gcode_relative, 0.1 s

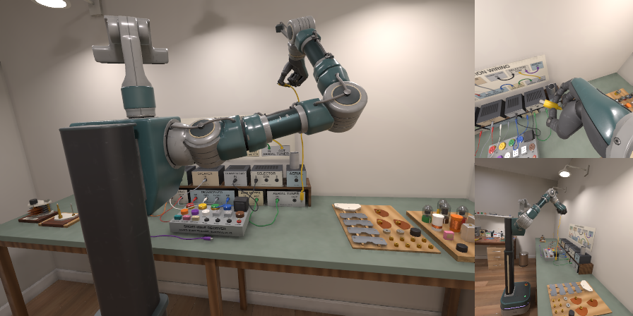R 476 -362 602, 27 55 -79, 80 -58 -13, 2, tips 18 34 106, 20 58 108, 7 45 62, -10 43 56, -22 42 51. Base. Camera -470 -353 529, 96 20 -21, 19 -98 -6

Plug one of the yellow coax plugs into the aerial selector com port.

G91 G1 X0.6 Y-0.2 Z-0.2 A0.0 B0.0 C0.0 S0.0
M100 (base) 0.1 -14.6 0.0
